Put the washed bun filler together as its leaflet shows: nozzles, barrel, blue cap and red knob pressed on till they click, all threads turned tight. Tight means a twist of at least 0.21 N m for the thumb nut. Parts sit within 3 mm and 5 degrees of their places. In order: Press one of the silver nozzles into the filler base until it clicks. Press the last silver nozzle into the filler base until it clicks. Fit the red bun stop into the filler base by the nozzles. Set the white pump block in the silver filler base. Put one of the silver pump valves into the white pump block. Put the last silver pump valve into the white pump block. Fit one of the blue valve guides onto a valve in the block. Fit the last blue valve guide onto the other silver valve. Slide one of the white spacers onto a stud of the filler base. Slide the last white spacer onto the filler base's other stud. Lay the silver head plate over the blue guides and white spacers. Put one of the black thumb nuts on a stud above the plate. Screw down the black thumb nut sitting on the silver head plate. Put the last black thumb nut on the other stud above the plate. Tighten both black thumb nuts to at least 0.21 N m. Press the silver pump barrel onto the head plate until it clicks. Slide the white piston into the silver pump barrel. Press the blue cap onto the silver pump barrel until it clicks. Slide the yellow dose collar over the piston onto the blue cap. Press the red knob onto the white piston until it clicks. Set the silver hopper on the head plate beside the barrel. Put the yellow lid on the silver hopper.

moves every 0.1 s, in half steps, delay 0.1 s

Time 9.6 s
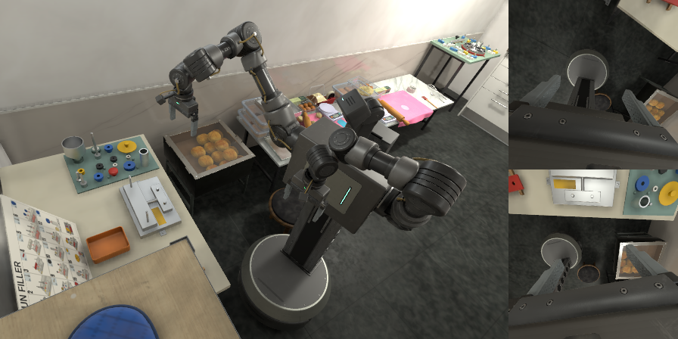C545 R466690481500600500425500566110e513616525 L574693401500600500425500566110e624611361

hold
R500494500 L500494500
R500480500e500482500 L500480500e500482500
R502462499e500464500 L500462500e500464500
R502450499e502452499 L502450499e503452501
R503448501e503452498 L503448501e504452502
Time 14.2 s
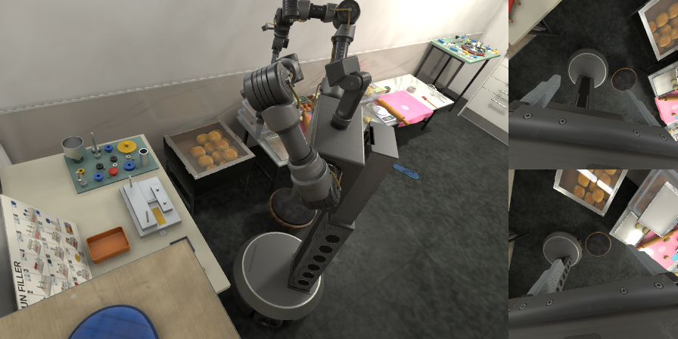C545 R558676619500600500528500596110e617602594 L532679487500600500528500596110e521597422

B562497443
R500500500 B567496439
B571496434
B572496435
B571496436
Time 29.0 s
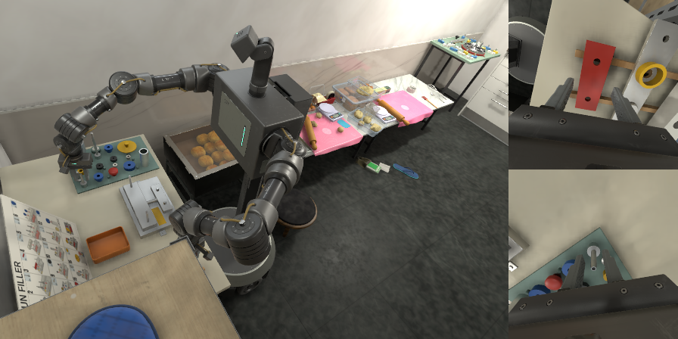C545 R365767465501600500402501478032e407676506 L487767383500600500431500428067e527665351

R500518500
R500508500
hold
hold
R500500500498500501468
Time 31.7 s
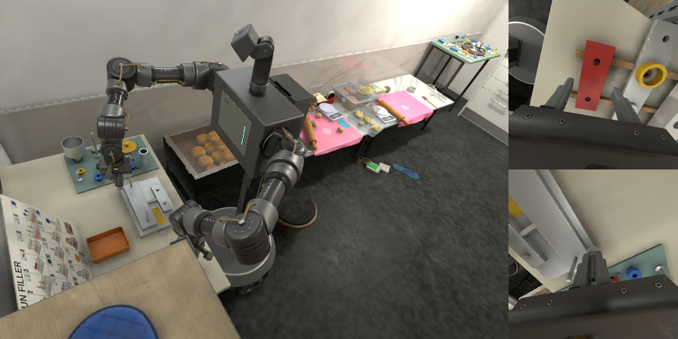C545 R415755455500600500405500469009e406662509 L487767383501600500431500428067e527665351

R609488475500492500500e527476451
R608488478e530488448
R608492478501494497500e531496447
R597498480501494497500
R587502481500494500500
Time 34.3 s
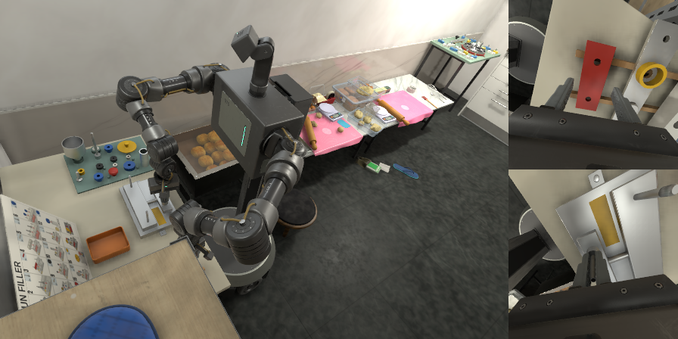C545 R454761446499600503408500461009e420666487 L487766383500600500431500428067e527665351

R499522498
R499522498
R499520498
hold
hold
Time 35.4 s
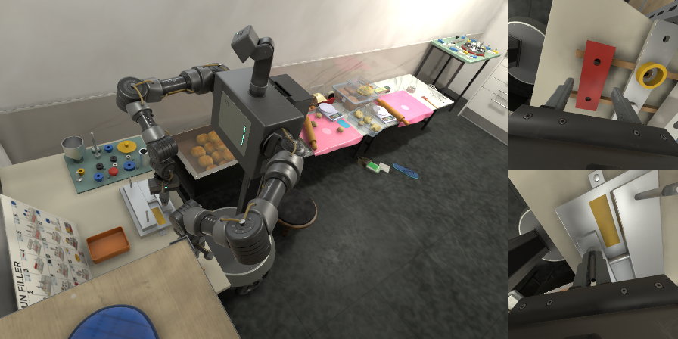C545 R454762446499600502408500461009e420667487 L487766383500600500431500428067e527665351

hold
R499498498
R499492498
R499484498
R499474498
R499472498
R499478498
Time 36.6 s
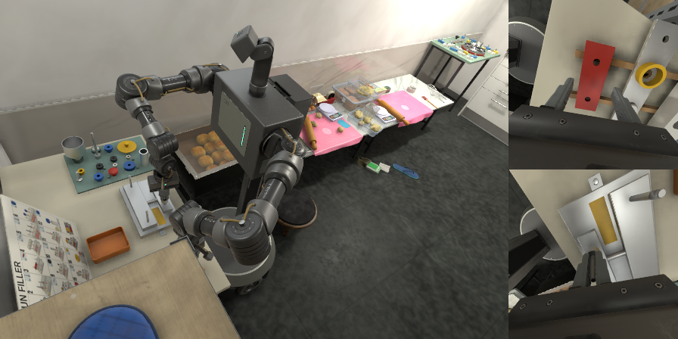C545 R454757446499600502408500461009e420663488 L487767383500600500431500428067e527665351

R500504500
R500510500e506500494
R500512500
R503514501
R501514502
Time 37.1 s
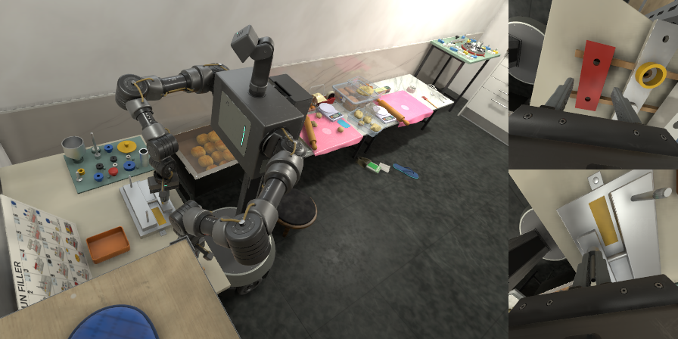C545 R454760446499600503408500461009e420664487 L487767383500600500431500428067e527665351

hold
R500508500
hold
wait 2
R500510500
R500514500
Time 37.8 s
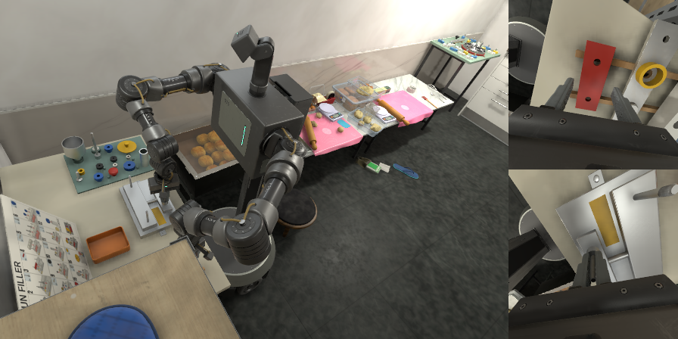C545 R454761446499600502408500461009e420665487 L487767383500600500431500428067e527665351

R499518498
R499524498
R501524497
R501524497
hold
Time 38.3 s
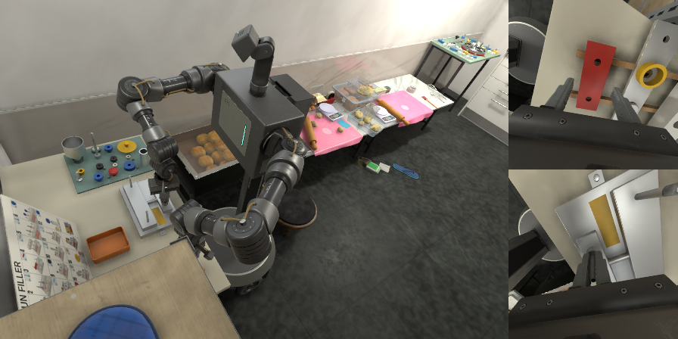C545 R454762446499600502408499461009e420666487 L487766383500600500431500428067e527665351

hold
R499518498
R499512498
R499508498
R501502497
hold
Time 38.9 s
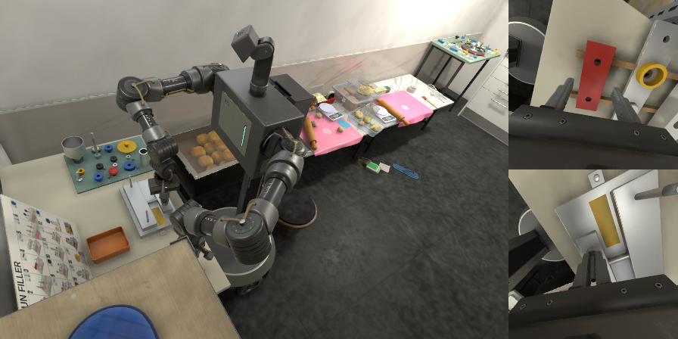C545 R454762446499600502408500461009e420666487 L487767383500600500431500428067e527665351

hold
hold
R501498497
R501492497
R501482497
R502474499
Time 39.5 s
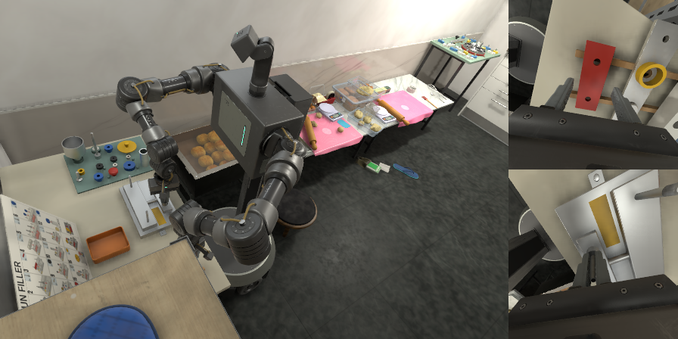C545 R454761446499600503408501461009e420666487 L487767382501600500431500428067e527665351

R502472499
R500480500
hold
hold
hold
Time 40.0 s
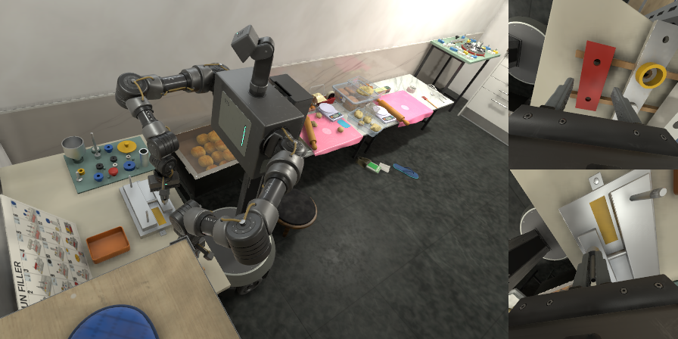C545 R454757446499600502408500461009e420663487 L487767383500600500431500428067e527665351

R502500499
hold
R500502500
R500504500
R500510500
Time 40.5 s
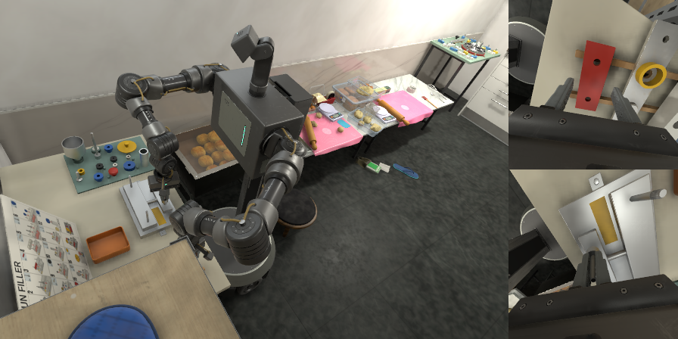C545 R454758446499600502408500461009e420663487 L487767383500600500431500428067e527665351

R501512502
R501514502
R500512500
R502510499
R502508499
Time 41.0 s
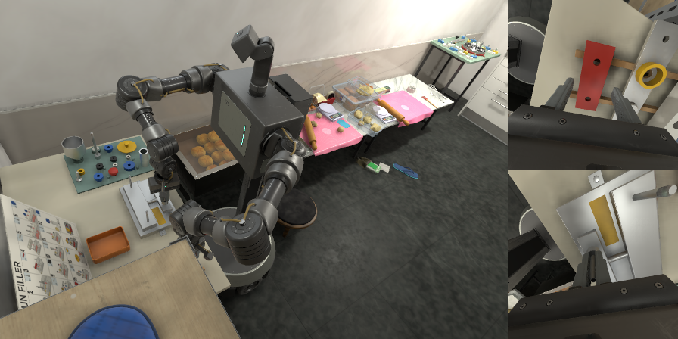C545 R454760446499600502408500461009e420665487 L487766383500600500431500428067e527665351

R502508499
hold
hold
R502510499
R502514499
R502520499
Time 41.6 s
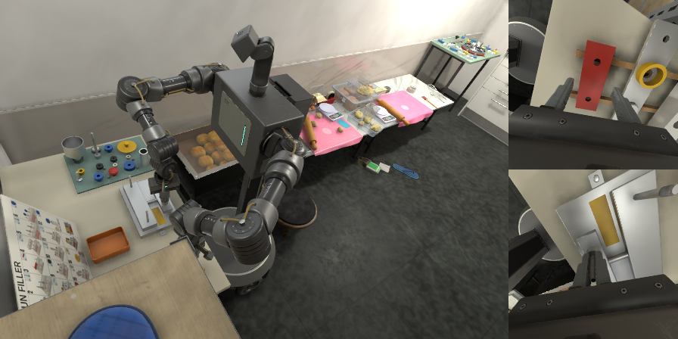C545 R454761446498600502408500461009e420666487 L487766383500600500431500428067e527665351

R502526499
R502526499
R502526499
R501528497
R501526497
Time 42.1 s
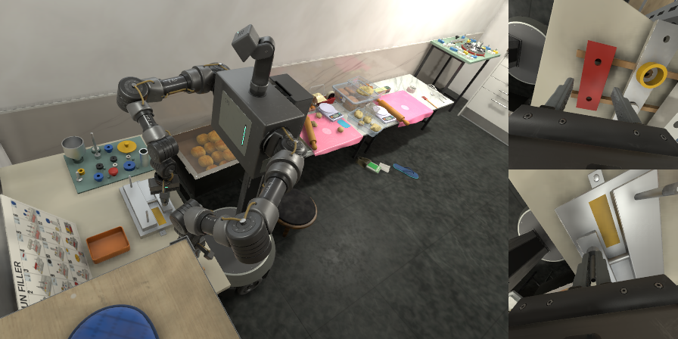C545 R454762446499600502408499461009e420667487 L487766383500600500431500428067e527665351

R502522499
R502514499
R502508499
R502502499
hold
hold
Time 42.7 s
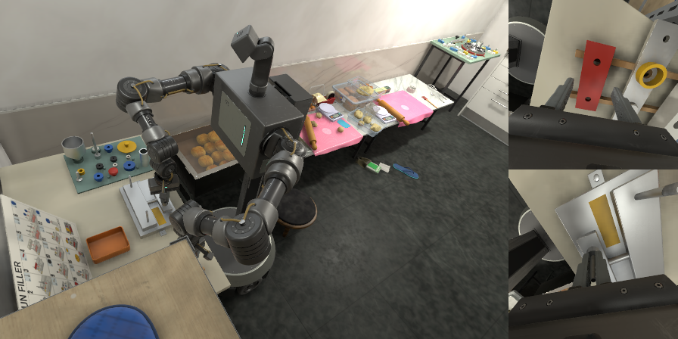C545 R454762446499600502408500461009e420667487 L487766383500600500431500428067e527665351

R502500499
R501500497500500500521
hold
hold
hold
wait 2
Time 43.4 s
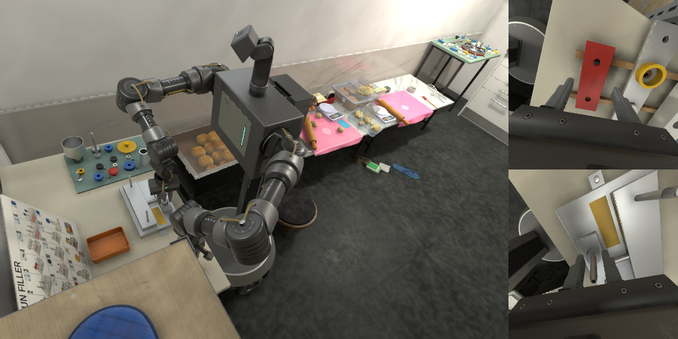C545 R454762446499600502408500461030e420667487 L487767383500600500431500428067e527665351

R501498502
R501492502
R498482501e499480503
R499464503e500464504
R499450503499500498500e499446510
R499440503497500499500e499434514
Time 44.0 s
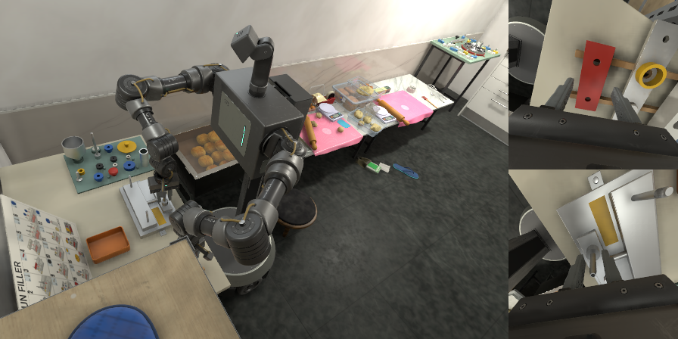C545 R454755446499600502408500461030e420660488 L487767383501600500431500428067e527665351

R499444503497500499500e503442512
R501456502e500460512
R500472500499500498500e497476511
R500486500e499490505
hold
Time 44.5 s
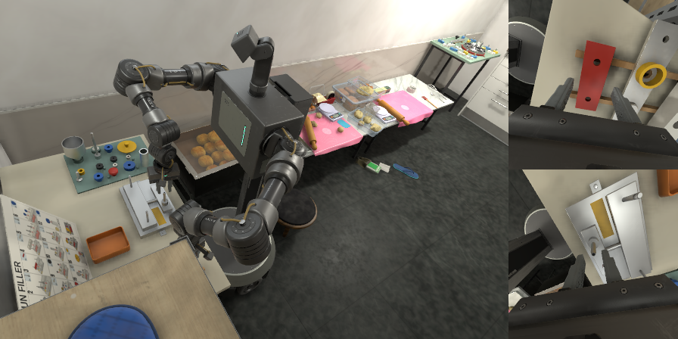C545 R454745447500600500408500461030e420650491 L487767383500600500431500428067e527665351

hold
R501502502500500500470
hold
hold
hold
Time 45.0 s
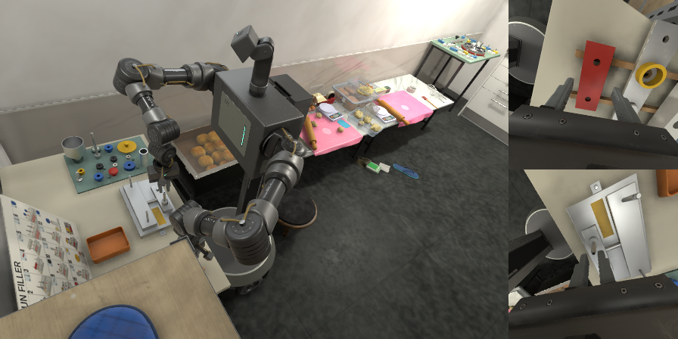C545 R454745447500600500408500461000e420651491 L487767383500600500431500428067e527665351

hold
R500502500
R500506500
R500510500
R500514500
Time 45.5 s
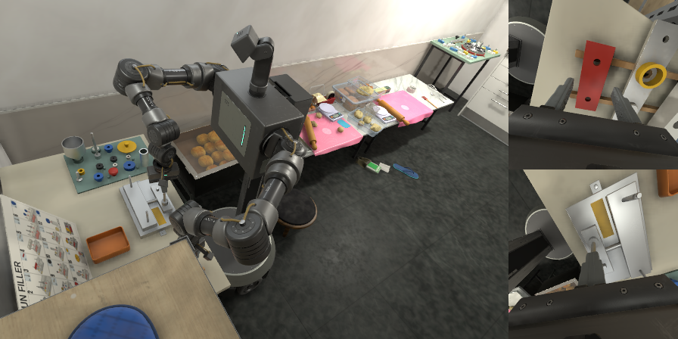C545 R454747447500600500408500461000e420651490 L487767383500600500431500428067e527665351

R500514500
R500514500
R500512500
R500514500
R500516500
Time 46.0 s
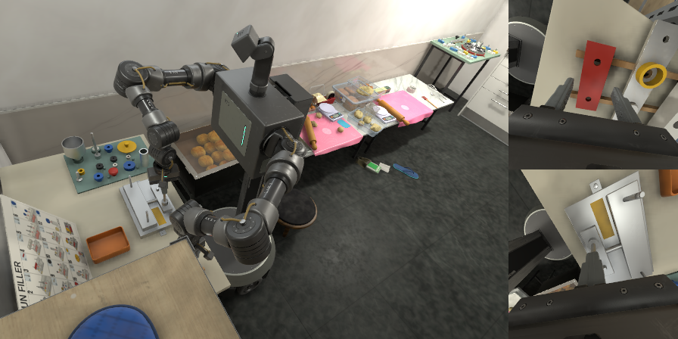C545 R454748447500600500408500461000e420653490 L487766383500600500431500428067e527665351

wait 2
R500502500
R500492500502500499530
R498484501
R495482503
R484482512
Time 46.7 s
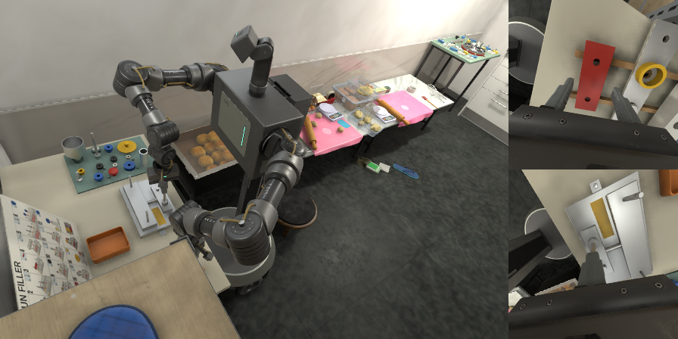C545 R453746447500600501408500461020e419651491 L487767382500600500431500428067e527665351

R469484523
R451486536
R436490545
R421496556e457488577
R414502563e458492583
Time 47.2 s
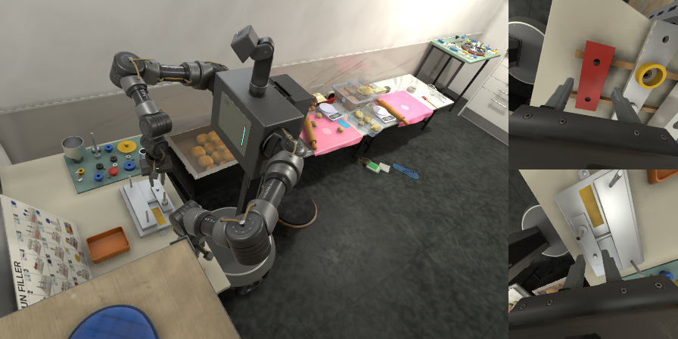C545 R442743455500600500408500461030e411648504 L487767382500600500431500428067e527665351

R410504565e459498587
R410506565e463504587
R408508564e468506587
R408508564e474504582
R409506566e480502579
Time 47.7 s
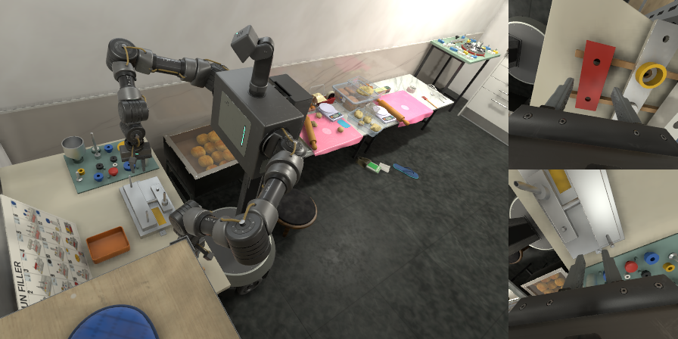C545 R416745473500600500408501461030e402649526 L487767383500600500431500428067e527665351

R410506565e485502576
R409506563e489502572
R408506564
R409504563
R410506565
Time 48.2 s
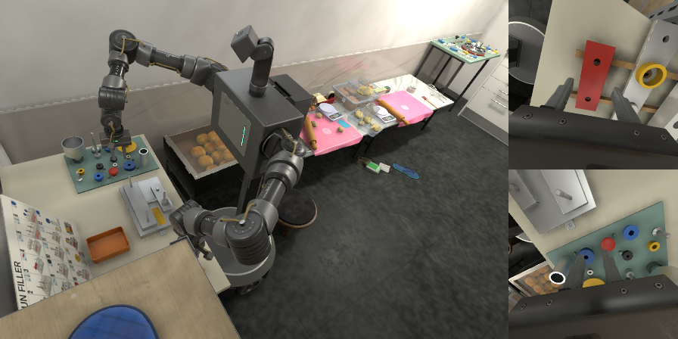C545 R393746489501600500408501461030e400650544 L487767383500600500431500428067e527665351

R409506566
R410508565
R416512559
R426514551
R443516541e497522518
